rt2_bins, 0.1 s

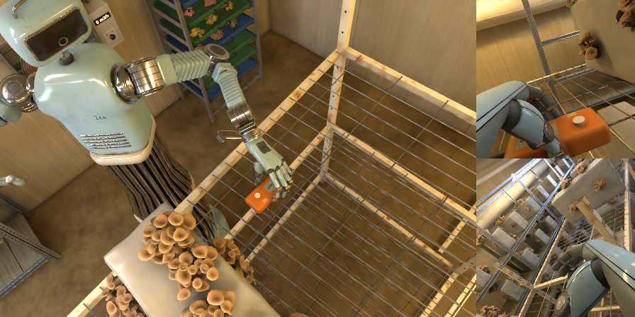R 456 -21 425, 29 95 -15, 92 -32 -23, 108, tips 16 23 126, 25 155 127, 7 155 127, -11 156 122, -28 156 103. L 245 523 67, 37 -19 -91, -70 -70 -14, 64, tips 16 -52 129, 25 -132 128, 6 -132 127, -11 -132 122, -28 -132 106. Camera 756 575 1062, -53 -12 -84, -2 99 -13

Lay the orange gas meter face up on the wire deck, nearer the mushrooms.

0 128 128 128 128 128 128 0 128 128 128 128 128 128 128 128 128 128 128 128 128 128 128 136 132 130 128 128 127 140 128 128 128 128 128 128 128 128 128 128 128 128 128 128 128
